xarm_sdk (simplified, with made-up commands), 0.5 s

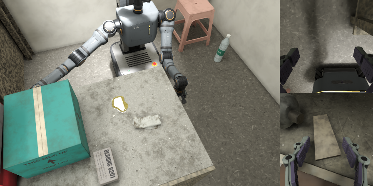R 578 -679 473, 75 24 -62, 30 -95 0, 69. L 595 96 354, 0 0 -100, 0 -100 0, 106. Camera 1212 -388 1590, -52 18 -84, 32 95 1
right.set_servo_cartesian([578.2, -679.2, 473.2, -179.6, -52.0, 17.0])
right.set_gripper_position(553)
left.set_servo_cartesian([595.5, 96.0, 353.8, -179.9, 0.1, 0.0])
left.set_gripper_position(850)

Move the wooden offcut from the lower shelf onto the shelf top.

right.set_servo_cartesian([577.6, -680.0, 472.7, -180.3, -52.0, 17.6])
right.set_gripper_position(308)
left.set_servo_cartesian([595.6, 95.9, 353.7, -179.9, 0.1, 0.0])
